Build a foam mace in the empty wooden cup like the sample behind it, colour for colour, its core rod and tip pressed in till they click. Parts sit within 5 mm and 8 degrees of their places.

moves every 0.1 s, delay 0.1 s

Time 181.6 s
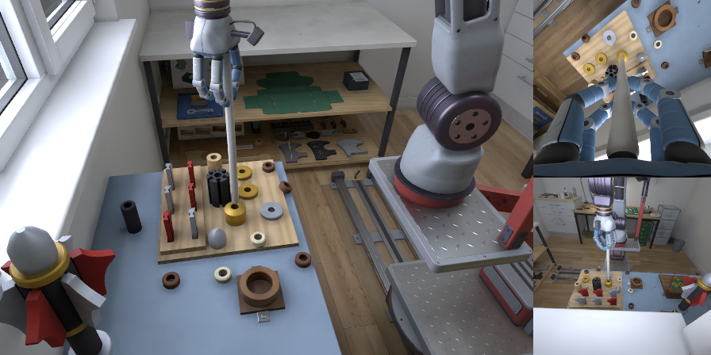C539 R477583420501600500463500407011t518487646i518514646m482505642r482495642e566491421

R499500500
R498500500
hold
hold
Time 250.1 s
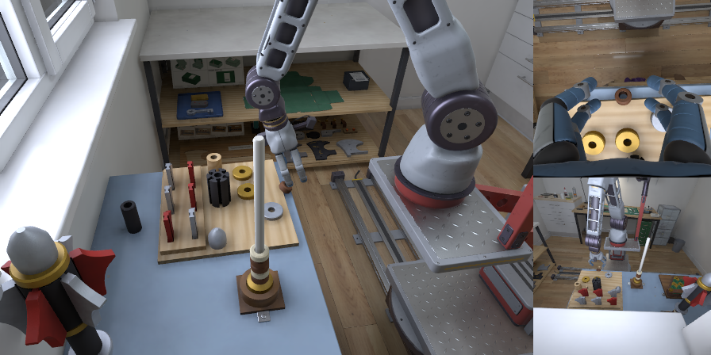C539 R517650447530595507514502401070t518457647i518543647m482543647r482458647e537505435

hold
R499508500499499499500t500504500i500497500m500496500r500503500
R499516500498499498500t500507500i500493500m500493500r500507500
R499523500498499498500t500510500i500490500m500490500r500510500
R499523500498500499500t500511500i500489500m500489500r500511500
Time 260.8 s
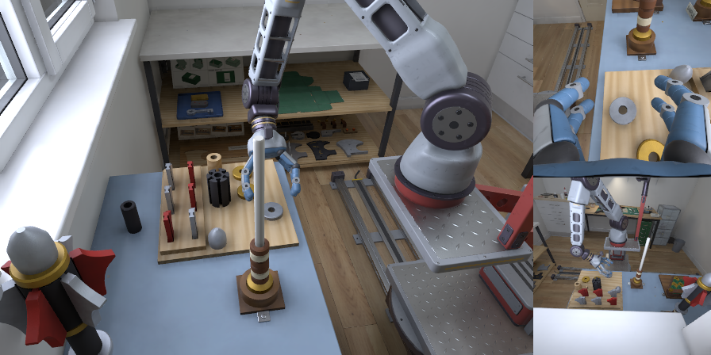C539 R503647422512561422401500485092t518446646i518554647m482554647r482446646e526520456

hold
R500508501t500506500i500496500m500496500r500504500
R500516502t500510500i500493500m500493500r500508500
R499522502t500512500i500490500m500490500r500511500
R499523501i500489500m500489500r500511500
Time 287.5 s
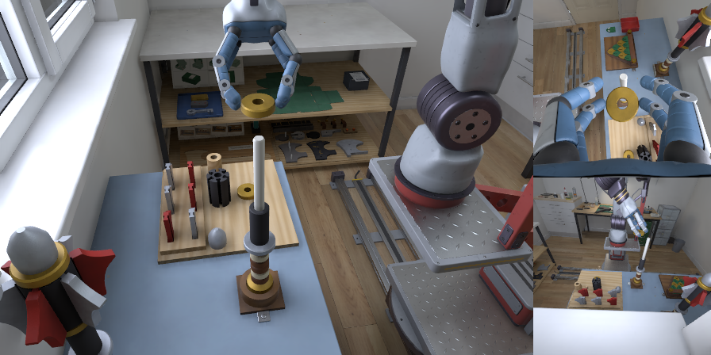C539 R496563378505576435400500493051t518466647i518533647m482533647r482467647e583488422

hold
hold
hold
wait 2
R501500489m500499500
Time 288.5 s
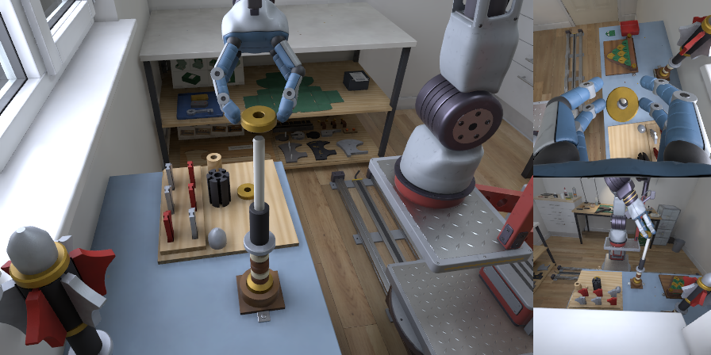C539 R496564368504576435400500494051t518466647i518533647m482533647r482467647e583488421

R501507490
R500508496
R500509499
R500511501
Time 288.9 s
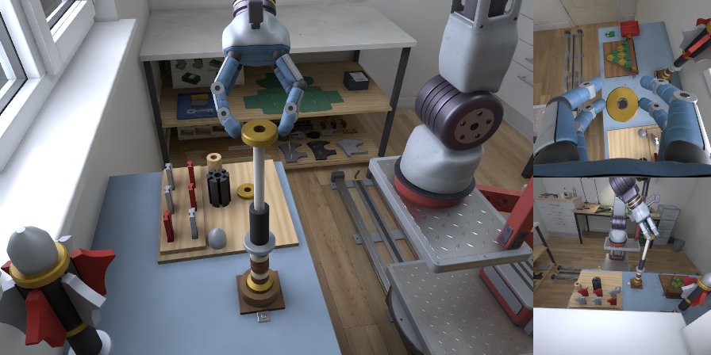C539 R496567365504576435400500493051t518466647i518533647m482533647r482467647e582488420

R500514501
R499521501495500500500
R499530502490500499500m500499500
R499539503487500499500r500501499
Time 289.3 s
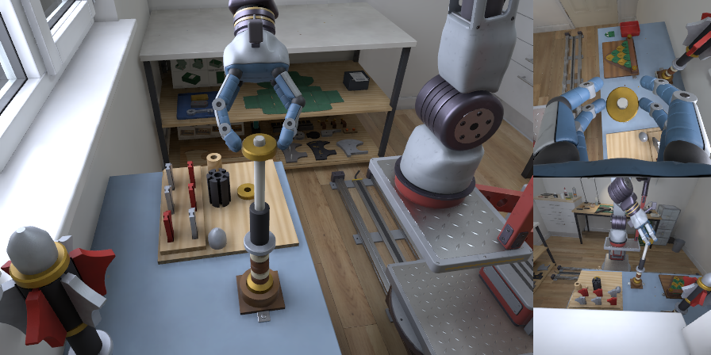C539 R496574365504572431400500493051t518466647i518533647m482533647r482467647e579488420

R500544503487500499500m500500501
R500545502492500500500m500499500
R500541501m500499500
R500530500r500500501
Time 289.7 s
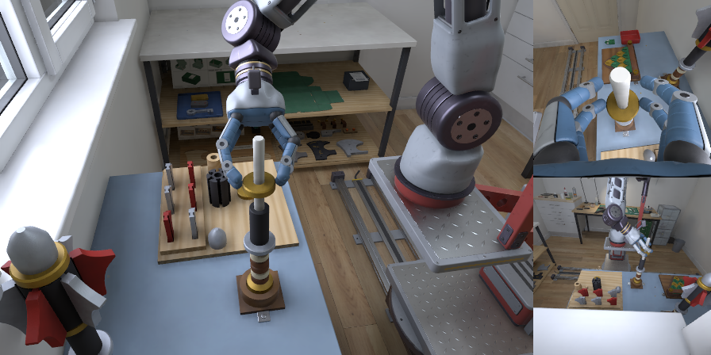C539 R496592365505561421400500493051t518466647i518533647m482534647r482467646e566491420

R500519500
R500511500r500500501
R500507500m500500499
R500504500
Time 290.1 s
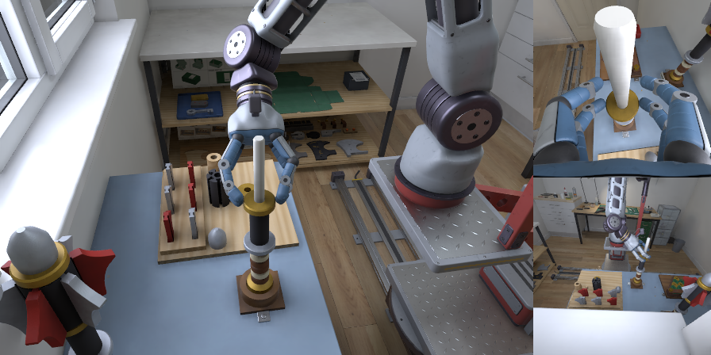C539 R496600366505562421400500493051t518466647i518533647m482534647r482466647e559494420

hold
hold
Rr500501499
Rt500498500i500502500m500501500r500499499
Rt500495500i500506500m500505500r500494499
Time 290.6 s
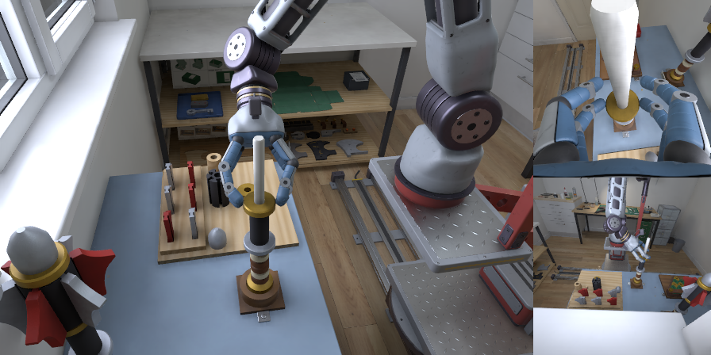C539 R496600366505562421400500493051t518466647i518533647m482534646r482466647e558494419

R500500501t500491500i500509500m500509500r500491500
R500497505
R499493510
R498485520
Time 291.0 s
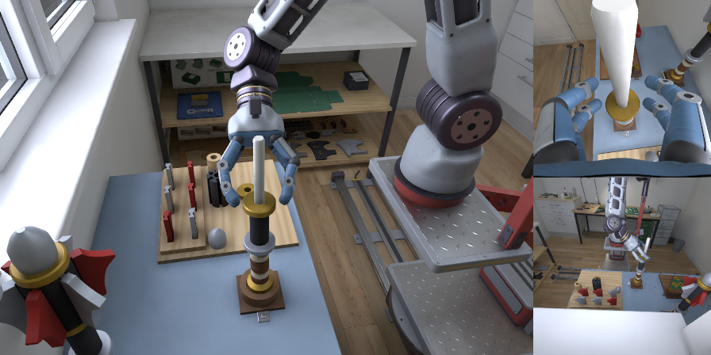C539 R496600366505562421400500493066t518458647i518541647m482541646r482459646e559494420

R497480529501501500500
R494484538505505500500
R490495543510510500500
R486508545515515499500
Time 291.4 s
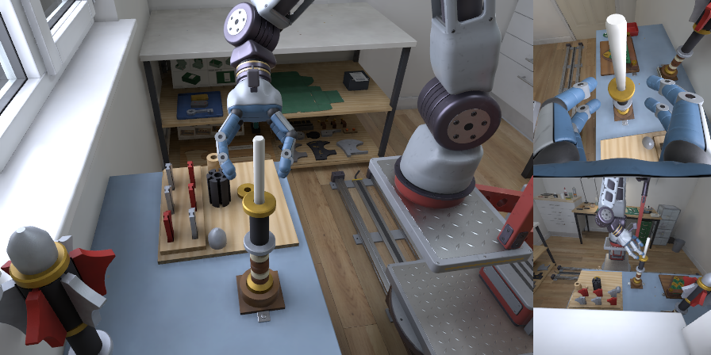C539 R495593378503564423400500496069t518457647i518542647m482543646r482457646e564492423

R483518545519519498500
R481525544520521497500
R481527542521521495500
R480529541521521493500
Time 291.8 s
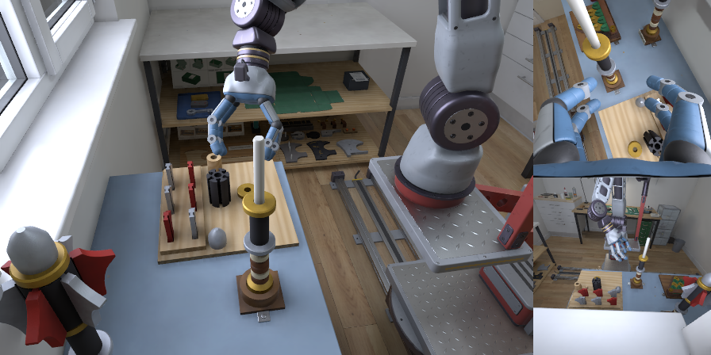C539 R488600397487580442402500522069t518457647i518542647m482543646r482457646e569491425

R480530541520521493500
R480531541519521491500
R479532540519520490500
R479534538518520489500
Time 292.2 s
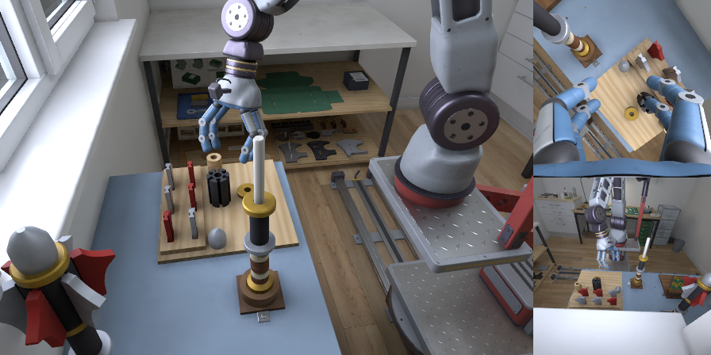C539 R479612416484594471413501550069t518457647i518542647m482543646r482457646e561493426

R480536536516519488500
R483537530512516490500
R487536522509512492500
R493527512506507495500
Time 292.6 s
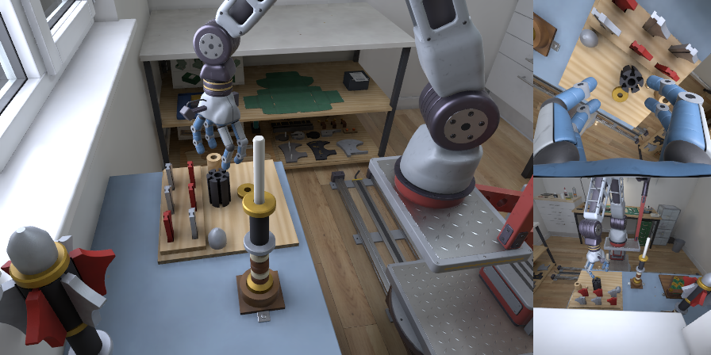C539 R472627432496600494430501571069t518457647i518542647m482543646r482457646e544501428

R497519505
R500509501501501500500
hold
hold
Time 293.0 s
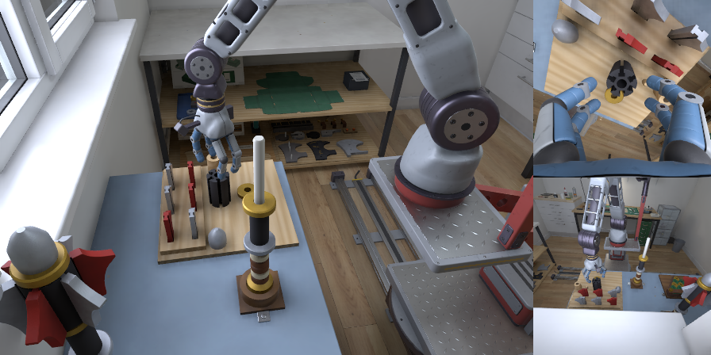C539 R470636435500600500435500576069t518457647i518542647m482543646r482457646e536506429

hold
hold
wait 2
R499508499t500504500i500496500m500496500r500504500
R499516499500501500500t500507500i500493500m500493500r500507500
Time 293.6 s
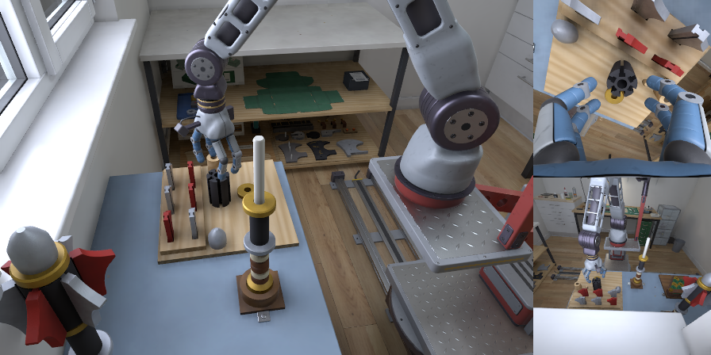C539 R470636435500600500435500576069t518457647i518542647m482543646r482457646e536506428

R499523499t500510500i500490500m500490500r500510500
R500523500t500511500i500489500m500489500r500511500
R500520500t500511500i500489500m500488500r500511500
R500513500t500501500i500498500m500498500r500502500
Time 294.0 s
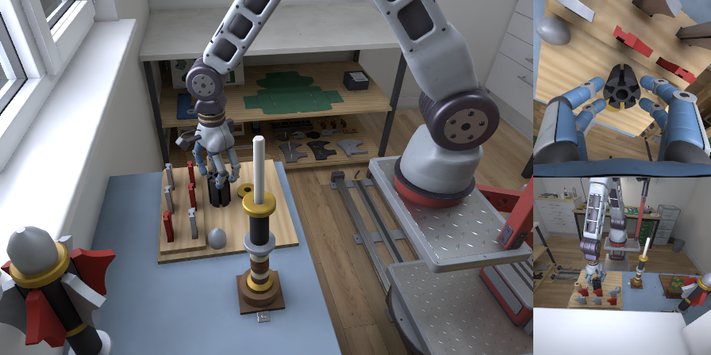C539 R470645435500600500435500576046t518469647i518531647m482532646r482468647e531510429

R500507500t500501500i500499500m500500501r500501500
Rt500502500i500498500m500499500r500501500
Rr500502500
hold
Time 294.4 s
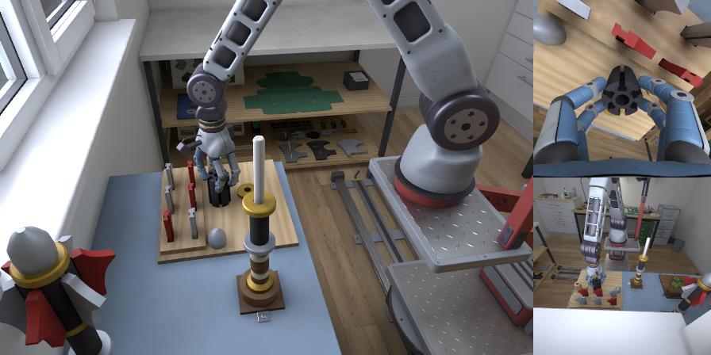C539 R469648435500600500435500576042t518472647i518529647m482530647r482471647e528511429

hold
R500498500
R500495500
R500485500
R500477500
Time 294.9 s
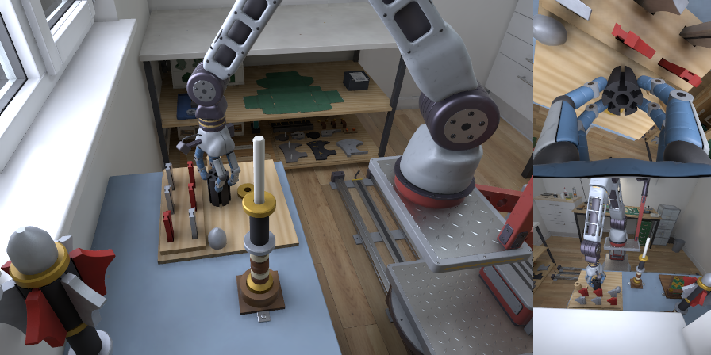C539 R469647435500600500435500576041t518472647i518529647m482530647r482471647e529511429

R500475500
R500479500
R500487500i500498499
hold
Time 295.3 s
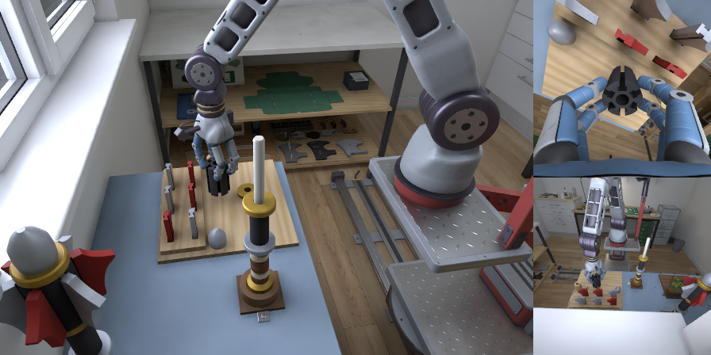C539 R470637435500600500435500576041t518472647i518529647m482529647r482471647e535506428

hold
hold
R500494499t500501499
R501486498
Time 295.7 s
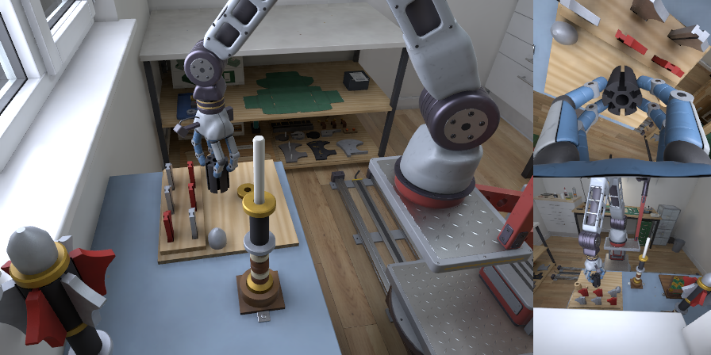C539 R470636435500600500435500576041t518472647i518529646m482529647r482471647e535506428

R503474495500497500500
R505464491500493500500
R508455484500489500500
R510451479500487499500
